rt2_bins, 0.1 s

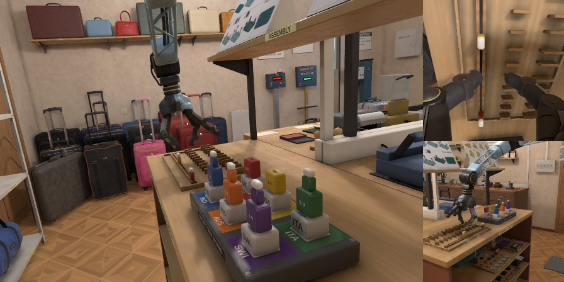R 723 40 104, 10 -4 -99, 94 -33 11, 33, tips 0 -29 176, 30 124 157, 0 27 178, -30 122 159. Camera 247 -771 304, 58 78 -21, 79 -61 -9

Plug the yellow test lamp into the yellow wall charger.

0 127 138 125 128 128 128 200 128 128 128 128 128 128 128 128 128 128 128 128
